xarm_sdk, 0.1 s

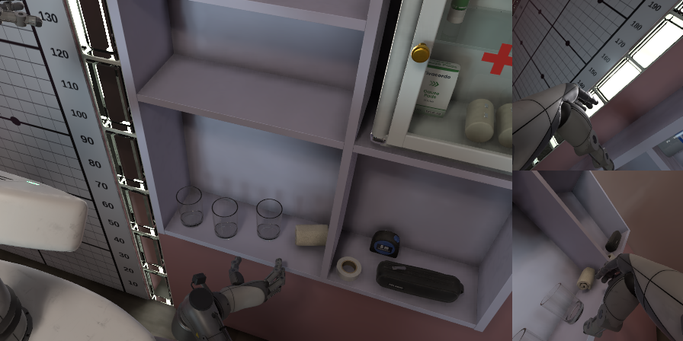R 572 -92 58, 95 16 -26, 16 -99 0, 83, tips 11 1 133, 25 100 136, 6 101 135, -11 101 131. L 533 324 670, 78 -60 -18, -61 -79 2, 104, tips 9 10 133, 25 -112 135, 7 -113 135, -11 -113 131. Camera -70 -312 1048, 67 24 -70, 34 -94 1
right.set_servo_cartesian([572.2, -92.4, 58.0, 180.0, -75.0, 9.4])
right.set_gripper_position(680)
right.move_thumb(10.6, 1.3, 133.5)
right.move_index(24.8, 100.3, 135.7)
right.move_middle(6.5, 100.5, 135.4)
right.move_ring(-11.3, 101.2, 131.4)
left.set_servo_cartesian([532.9, 323.5, 670.4, 172.9, -79.3, -30.6])
left.set_gripper_position(850)
left.move_thumb(8.8, 9.9, 133.1)
left.move_index(24.9, -112.5, 134.8)
left.move_middle(6.5, -112.5, 135.3)
left.move_ring(-11.3, -113.2, 131.3)

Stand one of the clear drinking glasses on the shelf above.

right.set_servo_cartesian([598.9, -88.5, 57.2, 179.8, -74.9, 6.1])
right.move_thumb(10.6, 0.8, 133.9)
right.move_middle(6.5, 99.8, 135.4)
right.move_ring(-11.3, 101.1, 131.4)
left.set_servo_cartesian([533.3, 324.0, 670.1, 173.2, -79.3, -30.9])
